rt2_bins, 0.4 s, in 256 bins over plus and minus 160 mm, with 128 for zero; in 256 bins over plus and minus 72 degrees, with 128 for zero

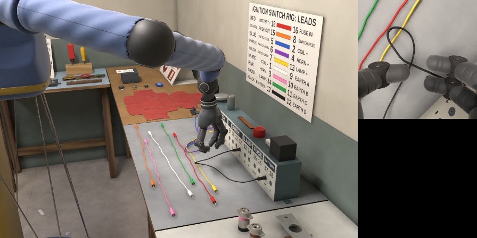R 738 -322 79, 6 2 -100, 85 52 7, 19, tips 0 -21 159, 15 20 160, -15 20 160. Base. Camera 274 -1563 737, 24 89 -37, 96 -27 -2

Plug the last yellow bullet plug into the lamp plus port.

0 105 47 119 126 132 91 225 128 128 128 128 128 128 128 128 128 128 128 128
